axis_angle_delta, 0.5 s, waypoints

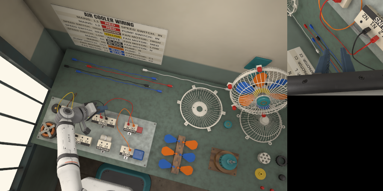R 539 136 153, 45 -51 -73, -48 55 -68, 22. Base. Camera 359 -116 1255, 26 6 -96, 24 -97 0

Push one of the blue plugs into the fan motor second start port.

position: 13.4 -13.0 -0.2; rotation: -0.65 0.73 0.22 33.7
